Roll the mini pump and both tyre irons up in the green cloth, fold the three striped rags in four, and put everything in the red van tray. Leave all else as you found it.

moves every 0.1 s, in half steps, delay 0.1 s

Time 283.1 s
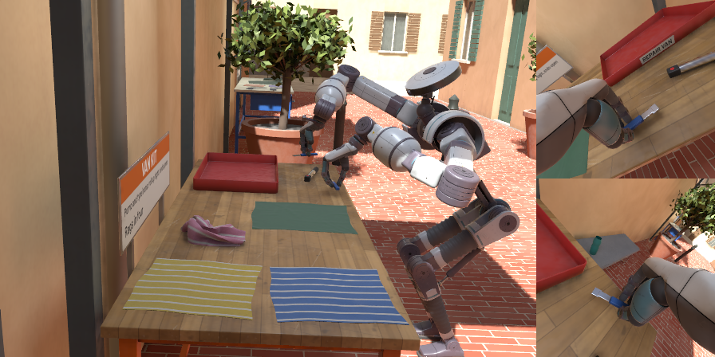C515 R549636885501600501458499591012t521538654i530569655m506571654e601553961 L571642775499600500600501500011t521464654i529431654m505434655e661617682

R492496504498470499500 L490490510500502500500
R493496502500470500500 L489490514500504500500
R493494502500468500500 L486488517
R492494504499468502500 L482490519500502500500
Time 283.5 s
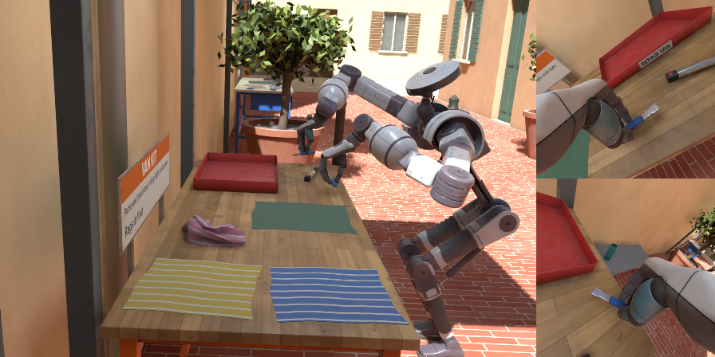C515 R547634885501600502438499579012t521538654i530569655m506571654e604553966 L568640778499600500600501498011t521464654i529431654m505434655e656619684

R492496504497470500500 L480490522498502499500t500479494m501508496
R492496504498470499500 L479490527500504500500
R492496504500470500500e517518534 L476490527
R493496502499470502500e515536540 L475490529500502500500
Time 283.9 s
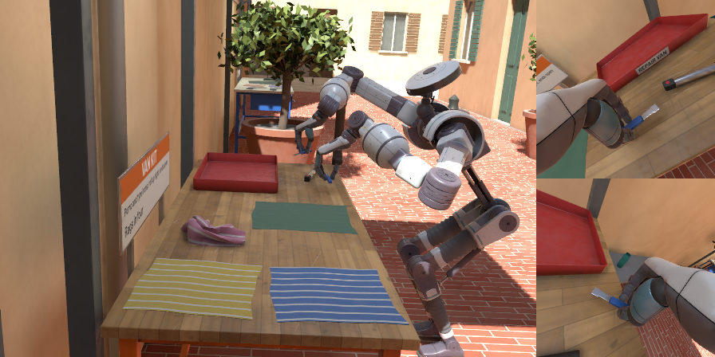C515 R545633886501600502422500562012t521538654i530569655m506571654e608556973 L563638783500600500600500496011t521464654i529431654m506434655e647623689

R493498502497468500500 L471490533
R493500505498468499500e517538539 L469492536499502502500
R492498504498470499500e516542538 L469490536499504502500
R493500505497470500500e520536536 L467492538
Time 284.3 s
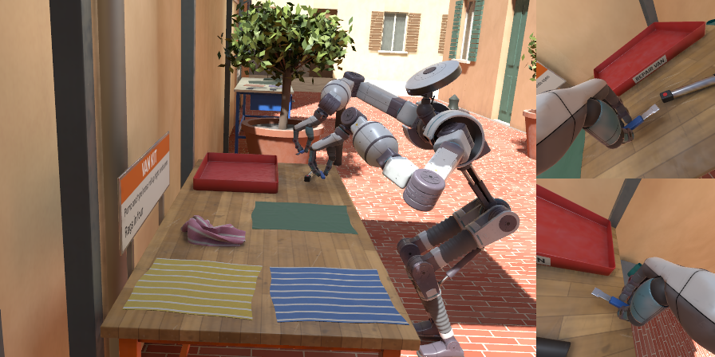C515 R544633887501600502409501542012t521538654i530569655m506571654e611564981 L557636791499600500600501494011t521464654i529431654m506434655e635626696

R493498505499470502500 L463492540500502500500
R493498505500470500500t503520494i499488495m500494497 L464490543500502500500
R493498505498470499500 L464492543500502500500
R493500505497468500500 L461492543500502500500
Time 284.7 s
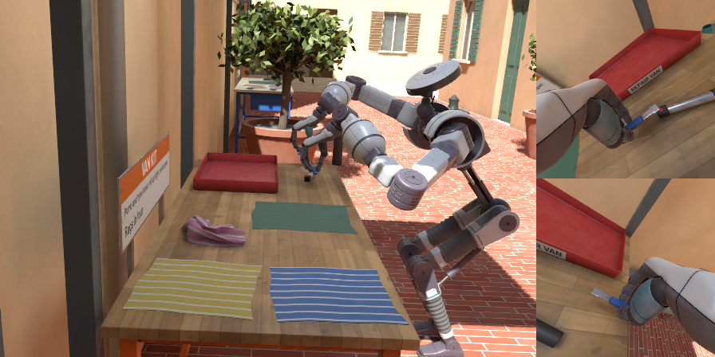C515 R542632888501600502402501520011t522538654i530569655m506570654e616568987 L549634800500600500600500492011t521464654i529431654m506434655e623629705

R493500505497470500500 L461492543499504502500
R495500503498476499500 L469494536
R498500503500484500500 L479498527
R500500500499492502500 L489498511502500501500
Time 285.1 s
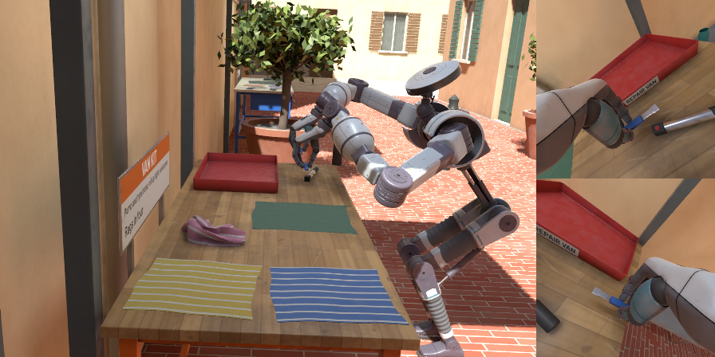C515 R541633889501600502400501501011t522538654i530569655m506570654e620571991 L542632808500600499600500490011t521464654i529431654m506434655e614629713

L498498503
hold
hold
hold
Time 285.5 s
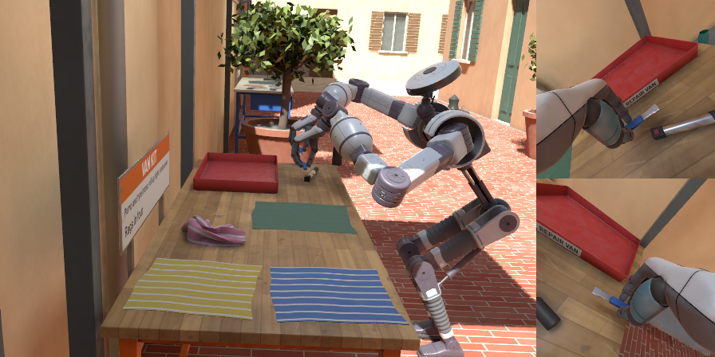C515 R541632889500600501400500500011t522538654i530569655m506570654e620571992 L542632808499600500600501490011t521464654i529431654m506434655e614629713

B500501500
B500504500
B500507500
L500500497 B499509500
B499512500
